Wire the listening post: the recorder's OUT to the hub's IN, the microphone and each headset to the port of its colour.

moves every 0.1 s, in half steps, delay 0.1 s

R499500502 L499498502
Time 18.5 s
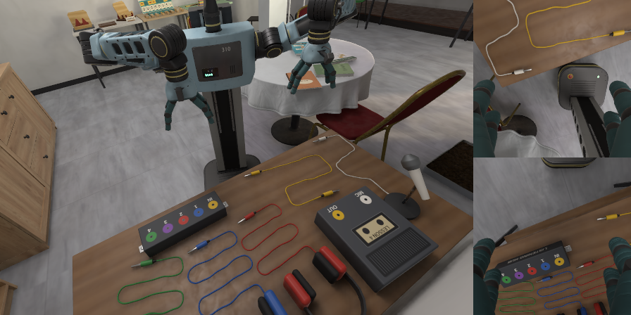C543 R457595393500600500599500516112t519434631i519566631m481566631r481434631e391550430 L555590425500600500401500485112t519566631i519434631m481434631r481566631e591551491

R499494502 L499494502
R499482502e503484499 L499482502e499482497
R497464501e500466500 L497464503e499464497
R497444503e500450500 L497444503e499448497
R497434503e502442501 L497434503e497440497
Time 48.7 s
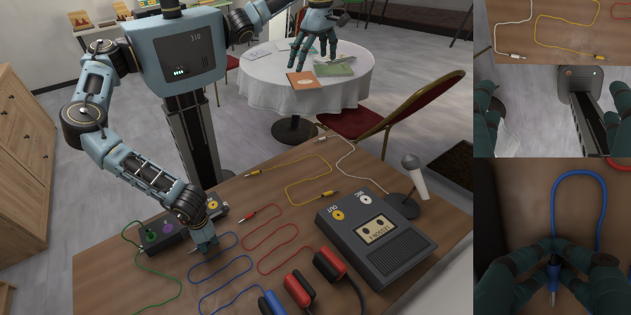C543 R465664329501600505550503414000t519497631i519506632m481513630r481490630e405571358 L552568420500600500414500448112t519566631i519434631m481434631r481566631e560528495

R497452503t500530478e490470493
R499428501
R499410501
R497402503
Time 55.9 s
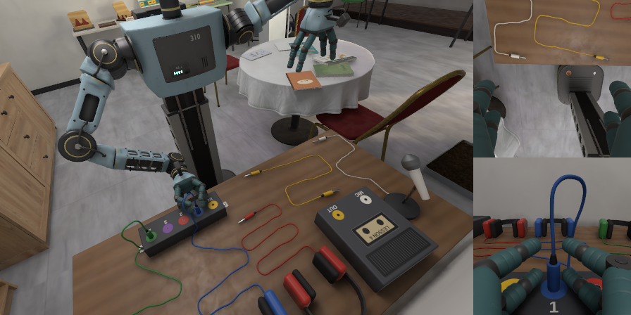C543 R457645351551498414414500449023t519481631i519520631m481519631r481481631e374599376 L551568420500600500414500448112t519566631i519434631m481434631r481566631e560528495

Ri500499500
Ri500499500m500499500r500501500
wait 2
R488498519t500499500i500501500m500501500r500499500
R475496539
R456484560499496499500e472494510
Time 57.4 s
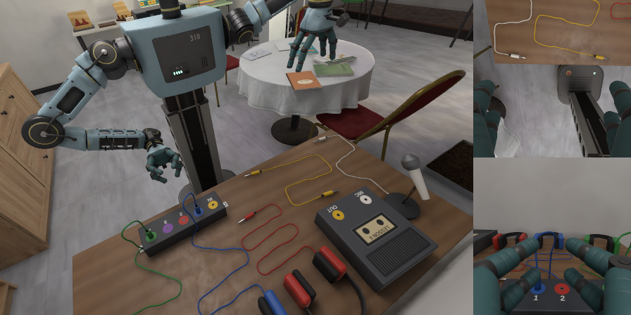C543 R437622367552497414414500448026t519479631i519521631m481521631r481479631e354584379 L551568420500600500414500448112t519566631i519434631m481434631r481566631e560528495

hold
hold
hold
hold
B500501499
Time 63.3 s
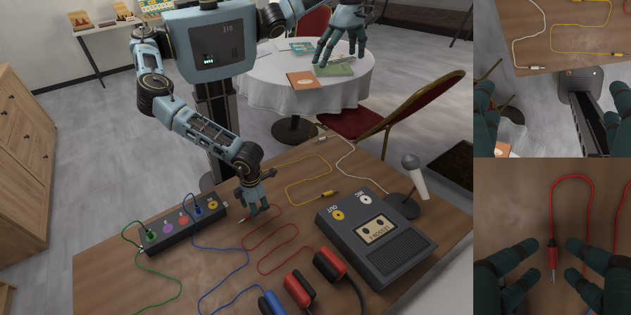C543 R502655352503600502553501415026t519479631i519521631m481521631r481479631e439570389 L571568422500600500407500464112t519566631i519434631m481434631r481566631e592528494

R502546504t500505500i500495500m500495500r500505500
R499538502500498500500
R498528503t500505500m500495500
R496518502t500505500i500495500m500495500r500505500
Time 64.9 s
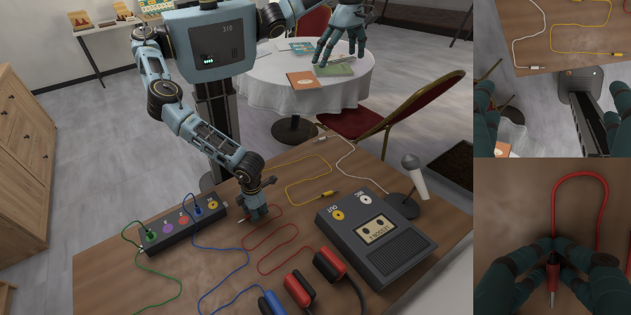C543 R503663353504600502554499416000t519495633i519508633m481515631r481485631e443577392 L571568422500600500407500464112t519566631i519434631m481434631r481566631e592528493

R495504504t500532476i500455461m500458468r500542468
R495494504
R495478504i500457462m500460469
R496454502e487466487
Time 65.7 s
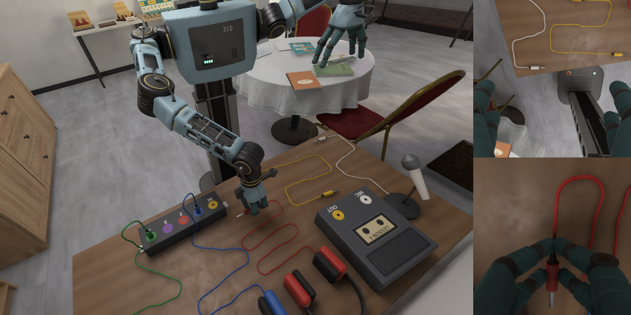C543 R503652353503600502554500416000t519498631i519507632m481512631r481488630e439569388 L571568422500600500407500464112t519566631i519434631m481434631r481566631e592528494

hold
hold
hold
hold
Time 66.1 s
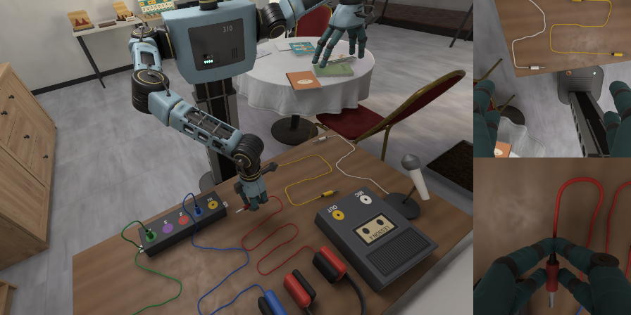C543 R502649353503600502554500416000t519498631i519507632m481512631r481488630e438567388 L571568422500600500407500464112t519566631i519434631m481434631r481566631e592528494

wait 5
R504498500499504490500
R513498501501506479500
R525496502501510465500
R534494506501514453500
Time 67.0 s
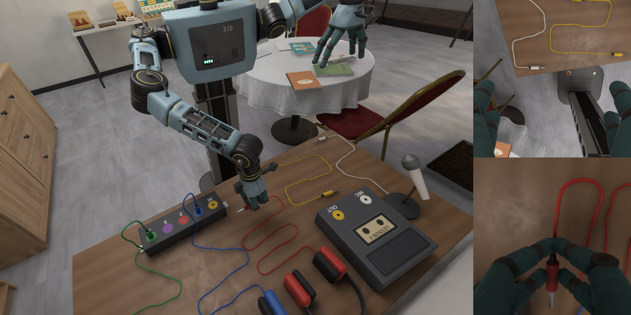C543 R503649353507600502553498415000t519498631i519507632m481512631r481488630e436567387 L571568422500600500407500464112t519566631i519434631m481434631r481566631e592528494

R541490507503518440500t500529478e434516491
R543486511502522430500
R538480515503524426500
R530476519504526424500
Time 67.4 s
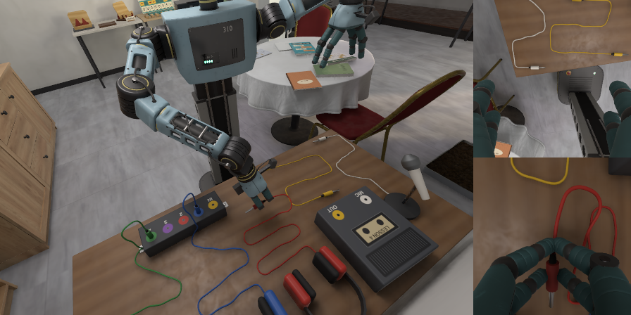C543 R511648354536593502542485411000t519498631i519507632m481512631r481488630e427569386 L571568422500600500407500464112t519566631i519434631m481434631r481566631e592528494

R517474525505528422500
R504476531505530422500
R482478536505534425500
R457480537506538428500
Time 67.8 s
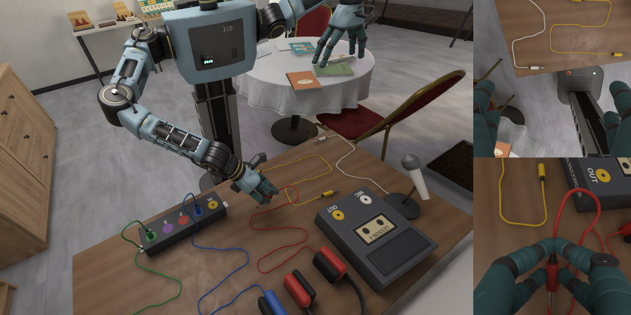C543 R516644357570571495520474405000t519498631i519507632m481512631r481488630e411576387 L571568422500600500407500464112t519566631i519434631m481434631r481566631e592528494

R423480539505544432500
R392478538505550437500
R365472540505554441500
R346466539504556446500
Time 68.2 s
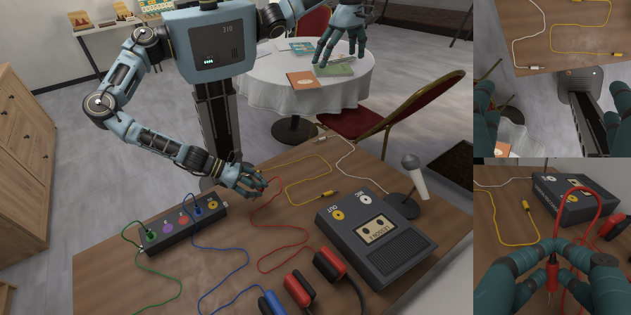C543 R506640362589541479488476404000t519498631i519507632m481512631r481488630e393583395 L571568422500600500407500464112t519566631i519434631m481434631r481566631e592528494

R337462536502554452500
R331462527499552457500
R330468512498550466500
R330474495497550472500
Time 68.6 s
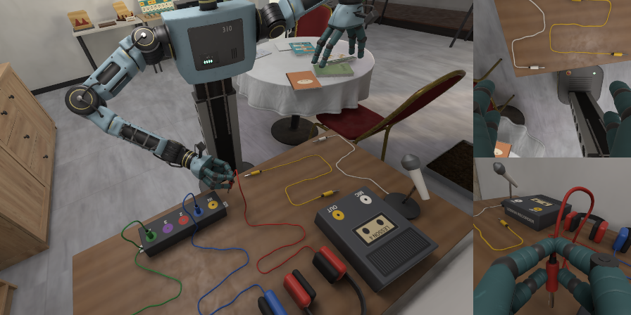C543 R481634366586517452454486412000t519498631i519507632m481512631r481488630e373582409 L571568422500600500407500464112t519566631i519434631m481434631r481566631e592528494

R335484468496552476500
R348490440494552480500
R380496413493550481500
R414498400494546484500
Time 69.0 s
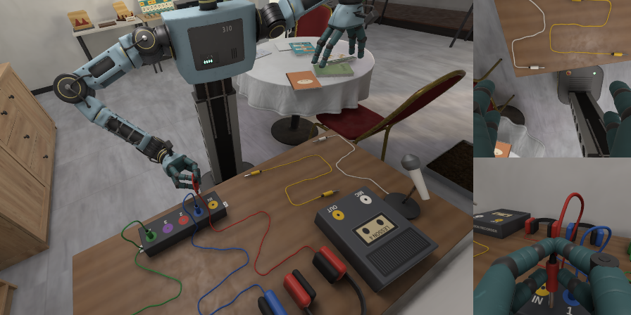C543 R452631360569504427428494431000t519498631i519507632m481512631r481488630e363574418 L571568422500600500407500464112t519566631i519434631m481434631r481566631e592528493

R457506408497538486500
R489512429500530488500
R504512457501518491500
R506508480500510496500
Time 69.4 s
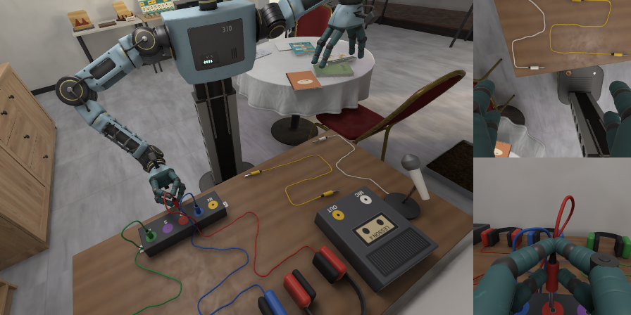C543 R444632345553498415415499447000t519498631i519507632m481512631r481488630e367579415 L571568421500600500407500464112t519566631i519434631m481434631r481566631e592528493

R502502494
hold
R499498502
hold
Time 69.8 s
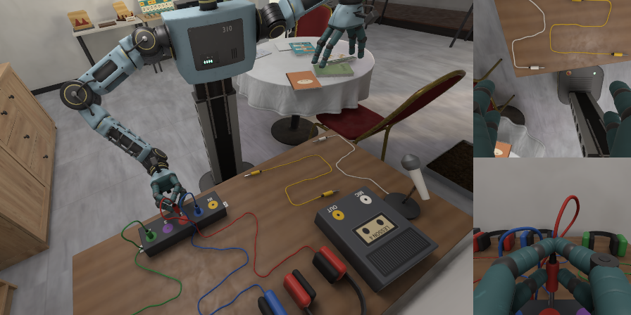C543 R445632344550498414414500450000t519498631i519507632m481512631r481488630e367580415 L571568422500600500407500464112t519566631i519434631m481434631r481566631e592528493

hold
hold
R502498501
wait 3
R503510502
R507520504
R507528504
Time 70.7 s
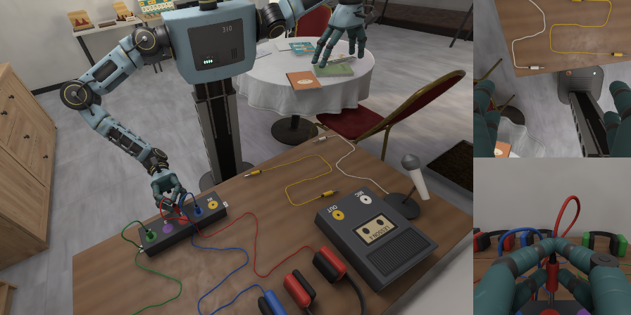C543 R445633343550497414414500450000t519498631i519507632m481512631r481488630e368581415 L571568422500600500407500464112t519566631i519434631m481434631r481566631e592528493

R503530502
R502526501e515514491
R499522502
R500516504
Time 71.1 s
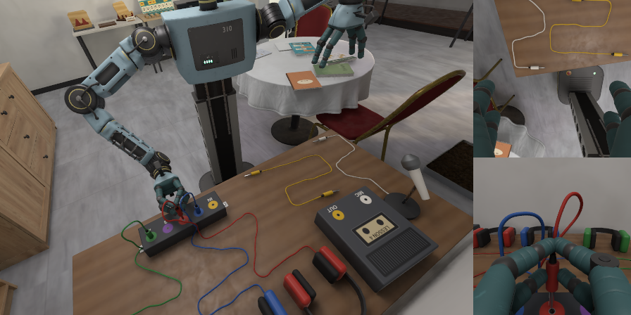C543 R446637344550497414414500450000t519498631i519507632m481512631r481488630e370584414 L571568422500600500407500464112t519566631i519434631m481434631r481566631e592528493

R498516506
R500518507
R500524507r500540469
R501528503
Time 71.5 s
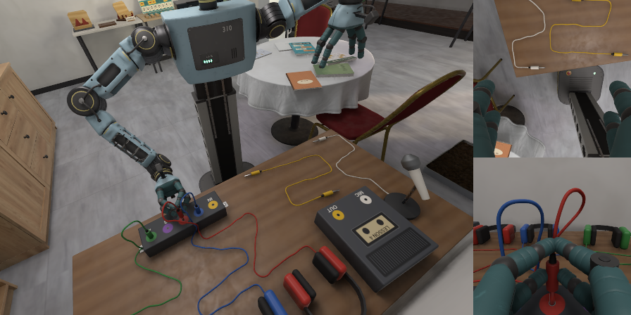C543 R446640344550497414414500450000t519498631i519507632m481512631r481488630e371585413 L571568422500600500407500464112t519566631i519434631m481434631r481566631e592528493

R501532503
R502534501
R502534501
R502536501
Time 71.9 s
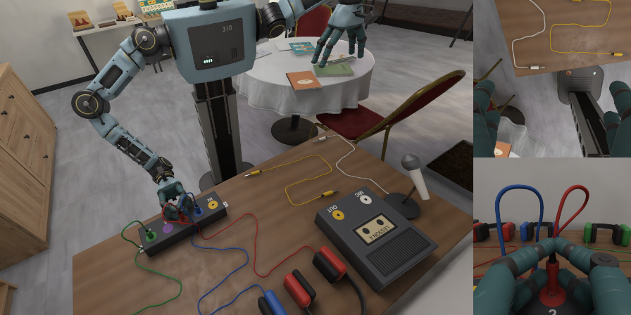C543 R446644344550496414414499450000t519498631i519507632m481512631r481489630e374589413 L571567422500600500407500464112t519566631i519434631m481434631r481566631e592528493

R500530500
hold
hold
hold
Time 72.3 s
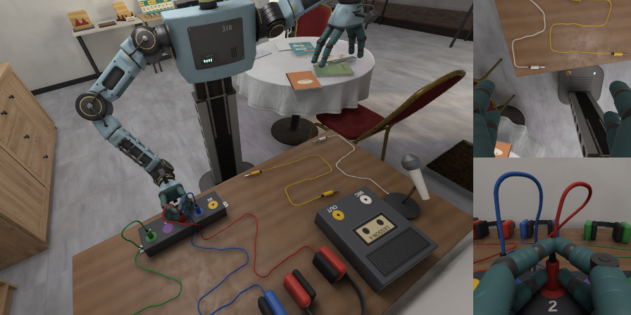C543 R446646344550496414414499450000t519498631i519507632m481512631r481489630e375590413 L571567422500600500407500464112t519566631i519434631m481434631r481566631e592528493

hold
R499508502
R501500503
R501496503
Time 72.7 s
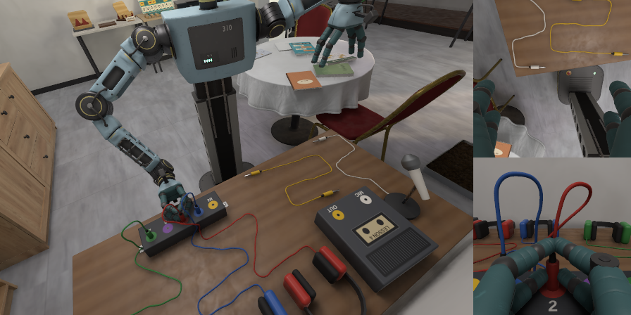C543 R446646344550496414414499450000t519498631i519507632m481512631r481489630e374589413 L571568422500600500407500464112t519566631i519434631m481434631r481566631e592528493

R499494502t500529479i500457463m500460470r500539470
Rt500519486i500467475m500468480r500531480
Rt500499496i500491492m500489494r500511494
Rt500485500i500510498m500505500r500494500
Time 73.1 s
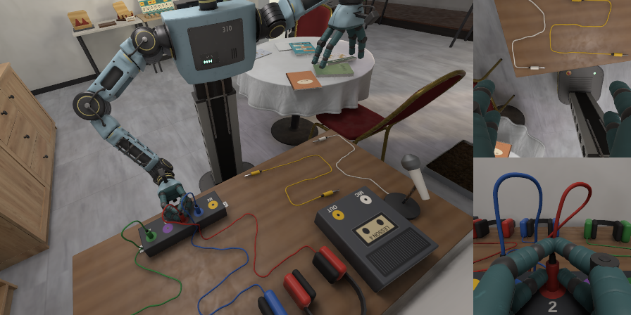C543 R446646344550498414414500450000t519496630i519506631m481513631r481488630e373589413 L571568421500600500407500464112t519566631i519434631m481434631r481566631e592528493

R501496503t500483501i500514500m500507501r500492501
Rt500485502i500515501m500508501r500492501
Rt500494501i500508501
Rm500502500r500498500
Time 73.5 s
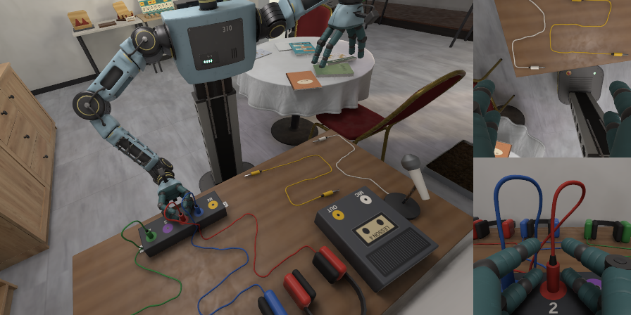C543 R446645344550497414414500450023t519480631i519519631m481519631r481481631e373588413 L571568422500600500407500464112t519566631i519434631m481434631r481566631e592528493

Rt500501500
Rm500499500r500501500
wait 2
R487498520t500499500m500501500r500499500
R480496542501494503500m500501500
R492490568503482507500
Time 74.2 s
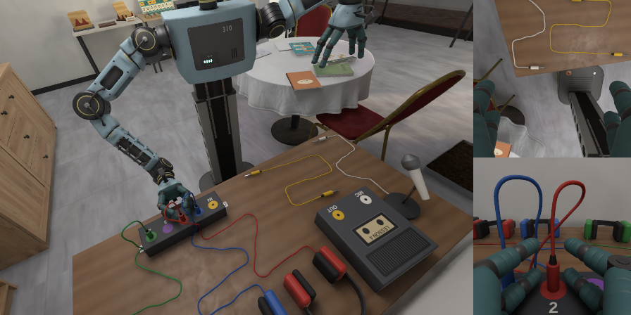C543 R445645346551498414414500449024t519480631i519520631m481520631r481480631e372587414 L571568421500600500407500464112t519566631i519434631m481434631r481566631e592528493

R517482585507468512500
R563478590509452515500
R606476587513440518500e488466492
R640482571515434521500
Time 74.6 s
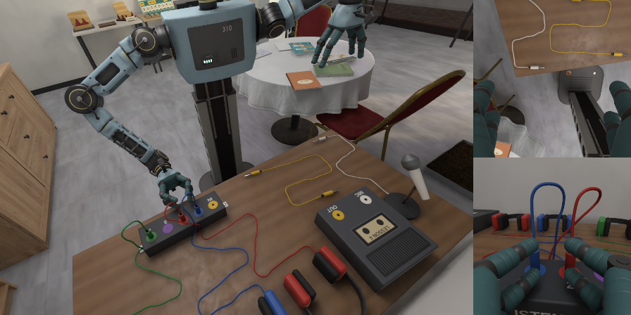C543 R449643359565505424424497435025t519479631i519520631m481521631r481479631e367581416 L570568422500600500407500464112t519566631i519434631m481434631r481566631e592528493

R659488552517430525500
R663502535522432533500
R660512524525434540500
R652522519526438548500
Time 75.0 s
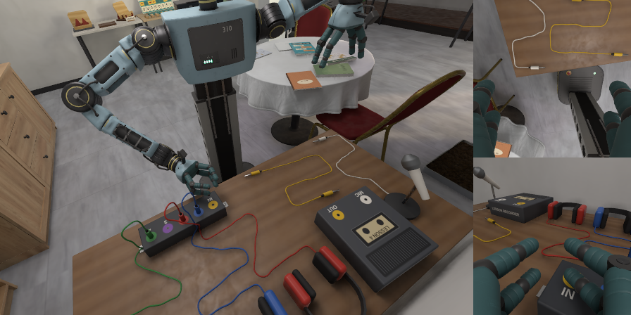C543 R475643367586522454453496412025t519479631i519520631m481521631r481479631e373582409 L571568421500600500407500464112t519566631i519434631m481434631r481566631e592528493

R641524521528442553500e590528437
R623522527526448559500e598524439
R606518535521452563500e605514439
R588510545516456567500e612494436
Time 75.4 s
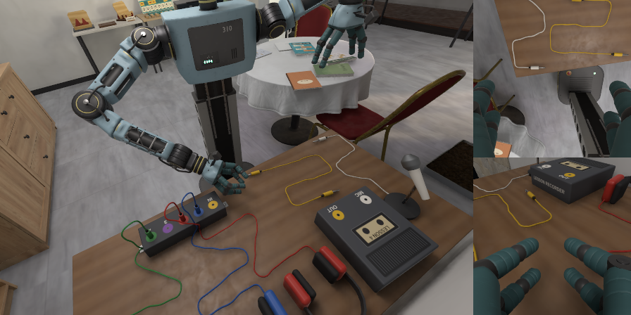C543 R495647371586548483481500402025t519479631i519520631m481521631r481479631e383585402 L571568421500600500407500464112t519566631i519434631m481434631r481566631e592528493

R574504555511458569500
R558496568504462571500
R545494579498462573500
R530492586493464574500
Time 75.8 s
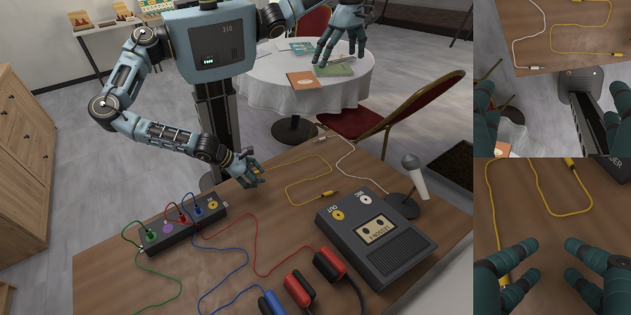C543 R509649381560579508506505400025t519479631i519520631m481521631r481479631e407582390 L571568421500600500407500464112t519566631i519434631m481434631r481566631e592528494

R518494590487466572500
R509502586483470567500e629464488
R501510572479476558500e620470498
R498520551481482547500
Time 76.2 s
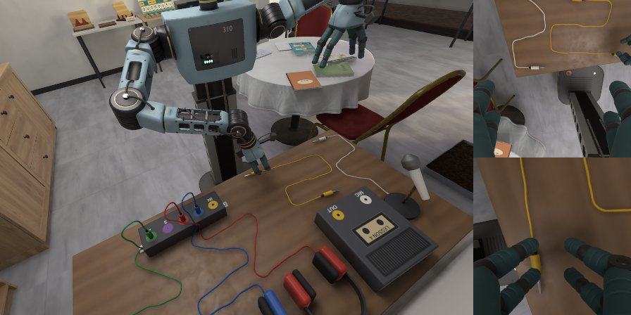C543 R512649395524597509523504403025t519479631i519520631m481521631r481479631e427577388 L571568422500600500407500464112t519566631i519434631m481434631r481566631e592528494

R496526533483488534500
R496520517489492521500
hold
hold
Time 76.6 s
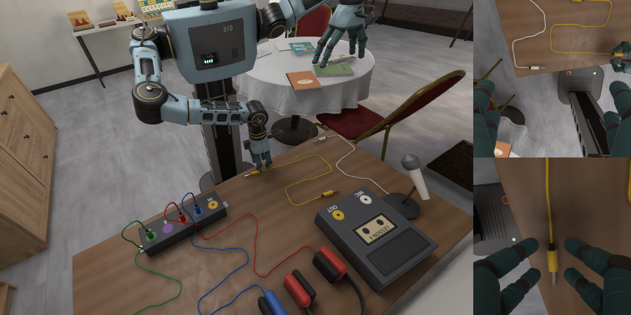C543 R511653400504600501529500404025t519479631i519520631m481521631r481479631e436576389 L571568422500600500407500464112t519566631i519434631m481434631r481566631e592528494

hold
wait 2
R496500502
hold
R494502501
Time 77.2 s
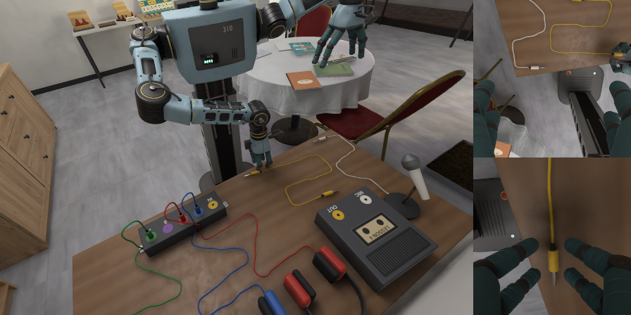C543 R511653400503600501530500405025t519479631i519520631m481521631r481479631e436576389 L571568422500600500407500464112t519566631i519434631m481434631r481566631e592528494

hold
R497500501
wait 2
R496520500500498500500
R495542497500494500500
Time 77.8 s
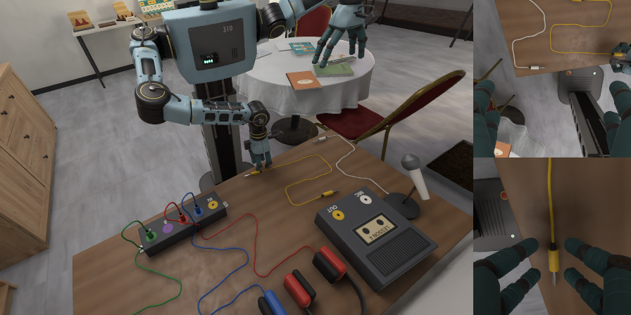C543 R511654400503600501530500405025t519479631i519520631m481521631r481479631e436576389 L571568422500600500407500464112t519566631i519434631m481434631r481566631e592528494

R495552497
R496548500t500506500i500495500m500494500r500505500
R497536501
R497528501t500506500i500495500m500494500r500505500
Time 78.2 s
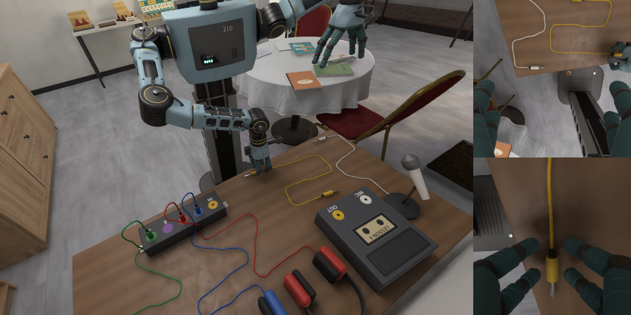C543 R511661400503600501532500405020t519482631i519518631m481519631r481481631e437580391 L571568422500600500407500464112t519566631i519434631m481434631r481566631e592528494

R497518501t500506500i500495500m500494500r500505500
Rt500506500i500495500m500494500r500505500
R498506503t500506500i500495500r500505500
Rt500506500i500495500m500494500r500501500
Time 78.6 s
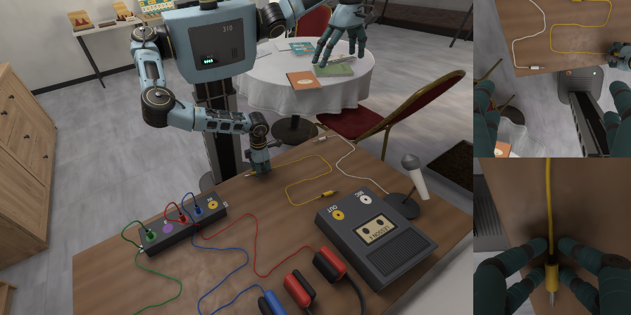C543 R511663400503600501532500405009t519488631i519513631m481515631r481485631e438581391 L571568422500600500407500464112t519566631i519434631m481434631r481566631e592528494

Rt500506499i500495500m500499499
Rt500505499i500495500
Rt500506500i500495500m500499499
Ri500494500m500499500
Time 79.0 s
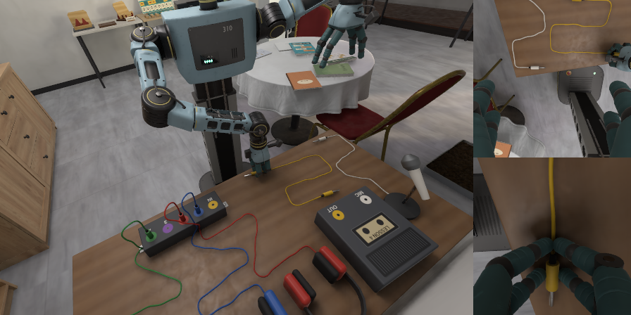C543 R511663400503600500532499405000t519494631i519508632m481515631r481486631e438581391 L571568422500600500407500464112t519566631i519434631m481434631r481566631e592528493

Ri500493499
R497506501i500492499m500499500
Rt500510495i500487494m500490496r500510496
Rt500521488i500471482m500473486r500527486
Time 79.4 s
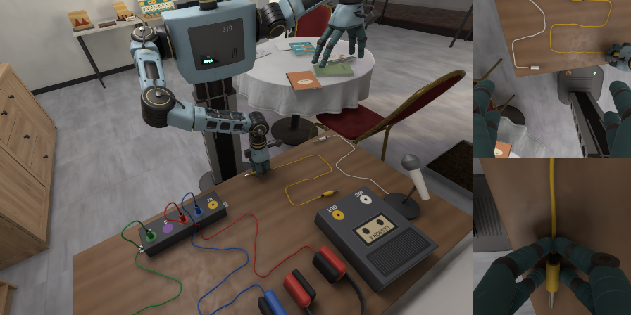C543 R511663400503600501532500405000t519495633i519508633m481515631r481486631e438581391 L571568422500600500407500464112t519566631i519434631m481434631r481566631e592528493

Rt500530478i500459466m500460472r500539472
R498502503t500532476i500456462m500459469r500541469
R498492503t500531477
R498476503i500457463
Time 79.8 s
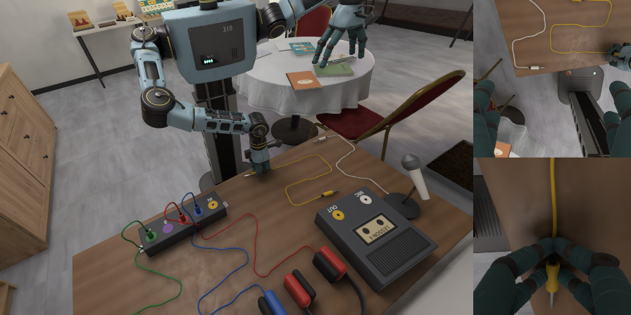C543 R511664399504600501532500405000t519497631i519507632m481512630r481488630e437581391 L571568422500600500407500464112t519566631i519434631m481434631r481566631e592528494

R496452502
R496432502e493464486
R496424502e493462486
R497428501e494462487
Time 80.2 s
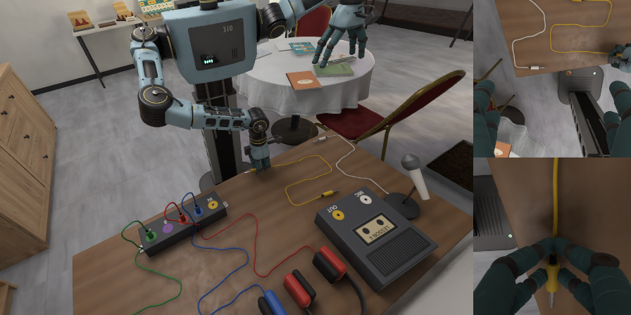C543 R511656400504600501532500405000t519497631i519507632m481512630r481489630e436577389 L571568422500600500407500464112t519566631i519434631m481434631r481566631e592528494

R497450501
hold
hold
hold
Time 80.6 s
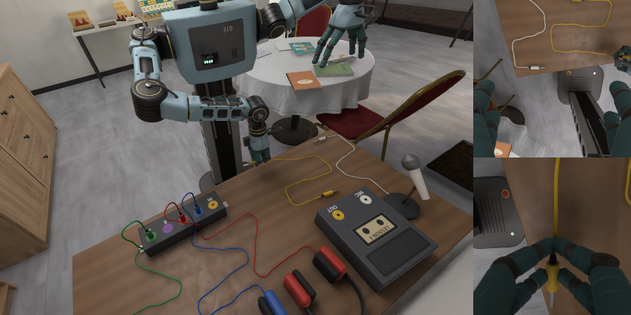C543 R510649400503600501532500405000t519497631i519507632m481512630r481489630e435574388 L571568422500600500407500464112t519566631i519434631m481434631r481566631e592528494

hold
R497500493501502491500
R495500482500504481500
R488498466500508467500
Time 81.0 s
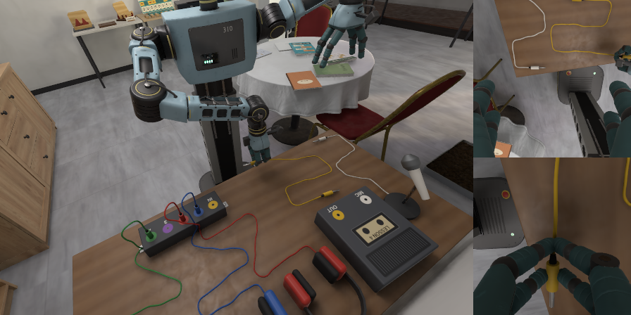C543 R511649399505600501532499405000t519497631i519507632m481512630r481489630e435574388 L571568422500600500407500464112t519566631i519434631m481434631r481566631e592528494

R483496453499510454500
R475490439499512442500
R469486430497514434500
R462480426499514428500
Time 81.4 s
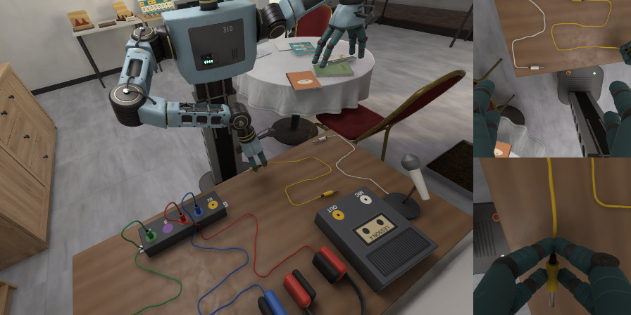C543 R508647390535594500524491403000t519497631i519507632m481512630r481489630e415576387 L571568422500600500407500464112t519566631i519434631m481434631r481566631e592528494

R455476426500514426500e356510536
R447474428502516427500
R442476432502520427500
R437478438502528430500
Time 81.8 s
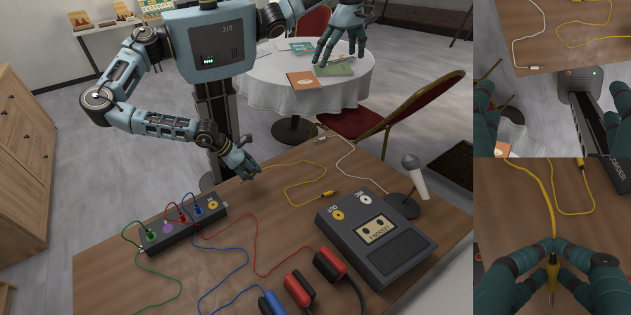C543 R502643378569573496510485402000t519497631i519507632m481512630r481489630e393578393 L571568422500600500407500464112t519566631i519434631m481434631r481566631e592528494

R439478444502534435500
R440480452500540441500e427532562
R447480461499544447500e434566584
R453480473497544453500e445600607
